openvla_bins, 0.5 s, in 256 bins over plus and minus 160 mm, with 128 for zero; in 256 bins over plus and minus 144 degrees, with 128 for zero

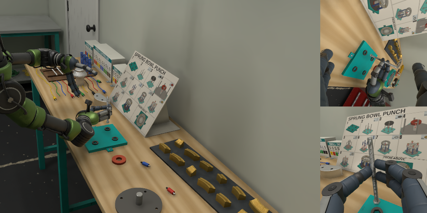R -232 8 1438, 54 -34 77, 84 26 -47, 2, tips 0 -10 144, 12 9 146, -12 9 146. L -344 -109 1527, 68 73 2, 65 -59 -48, 126, tips 0 75 145, 12 -74 147, -12 -74 147. Base. Camera 783, 9 -89 -44

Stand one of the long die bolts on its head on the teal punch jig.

128 138 133 128 128 129 0 128 128 128 128 128 128 128 128 128 128 128 128 128 128 128 255 128 128 128 128 128 128 128 128 128 128 128 128
